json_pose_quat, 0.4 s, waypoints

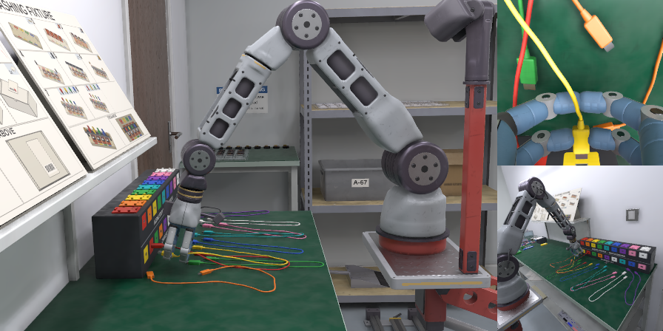R 856 71 30, 25 1 -97, 1 100 1, 0, tips 19 -5 131, 18 5 132, -18 14 130, -18 -13 129. Base. Camera 656 1373 476, 2 -99 -17, -100 -1 -2
{"arm": {"position": [0.856, 0.071, 0.030], "rotation": [0.124, 0.005, 0.992, 0.004], "gripper": 0.000, "thumb": [0.019, -0.005, 0.131], "index": [0.018, 0.005, 0.132], "middle": [-0.018, 0.014, 0.130], "ring": [-0.018, -0.013, 0.129]}, "base": [0.000, 0.000, 0.000]}

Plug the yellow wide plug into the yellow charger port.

{"arm": {"position": [0.881, 0.071, 0.028], "rotation": [0.124, 0.010, 0.992, 0.003], "thumb": [0.019, 0.014, 0.115], "index": [0.018, -0.024, 0.107], "middle": [-0.018, -0.013, 0.110], "ring": [-0.018, 0.013, 0.110]}}
